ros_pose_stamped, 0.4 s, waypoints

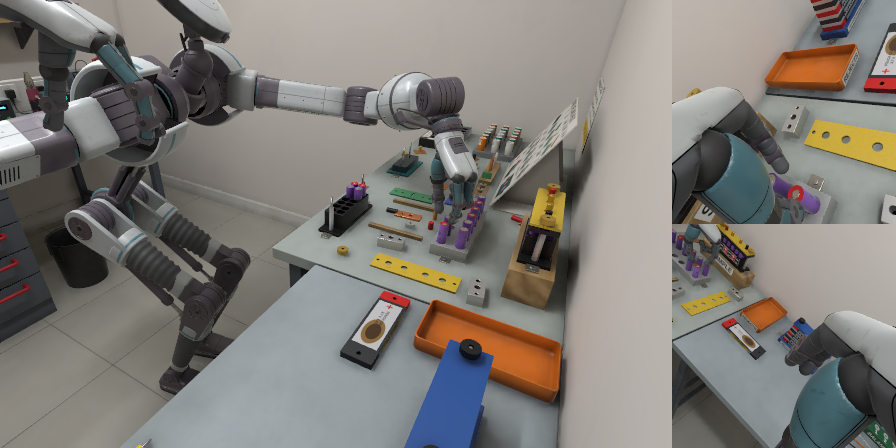R 341 -542 1161, 1 0 -100, 100 1 1, 119, tips 21 -14 152, 30 130 154, 6 130 155. L 831 -171 908, 1 0 -100, -53 85 0, 17, tips 22 -32 154, 23 -84 155, 9 -54 93. Base. Camera 733 -971 1296, -16 86 -49, 98 20 2
right_pose: {position: {x: 0.3406, y: -0.5424, z: 1.1610}, orientation: {x: 0.704, y: 0.711, z: 0.003, w: 0.002}}
right_gripper: {position: 0.1190}
right_thumb: {thumb_x: 0.0213, thumb_y: -0.0136, thumb_z: 0.1519}
right_index: {index_x: 0.0299, index_y: 0.1296, index_z: 0.1536}
right_middle: {middle_x: 0.0057, middle_y: 0.1303, middle_z: 0.1545}
left_pose: {position: {x: 0.8313, y: -0.1714, z: 0.9085}, orientation: {x: -0.278, y: 0.961, z: 0.001, w: 0.004}}
left_gripper: {position: 0.0173}
left_thumb: {thumb_x: 0.0217, thumb_y: -0.0315, thumb_z: 0.1537}
left_index: {index_x: 0.0232, index_y: -0.0844, index_z: 0.1553}
left_middle: {middle_x: 0.0087, middle_y: -0.0540, middle_z: 0.0927}
base: {forward: 0.0000, left: 0.0000, turn_left: 0.000}

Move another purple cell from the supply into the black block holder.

right_pose: {position: {x: 0.3405, y: -0.5421, z: 1.1608}, orientation: {x: 0.704, y: 0.710, z: 0.003, w: 0.002}}
right_thumb: {thumb_x: 0.0212, thumb_y: -0.0135, thumb_z: 0.1519}
left_pose: {position: {x: 0.8319, y: -0.1709, z: 0.8777}, orientation: {x: -0.278, y: 0.961, z: 0.001, w: 0.004}}
left_gripper: {position: 0.0172}
left_thumb: {thumb_x: 0.0218, thumb_y: -0.0313, thumb_z: 0.1537}
left_index: {index_x: 0.0232, index_y: -0.0843, index_z: 0.1552}
left_middle: {middle_x: 0.0087, middle_y: -0.0536, middle_z: 0.0922}
base: {forward: 0.0001, left: 0.0001, turn_left: 0.000}
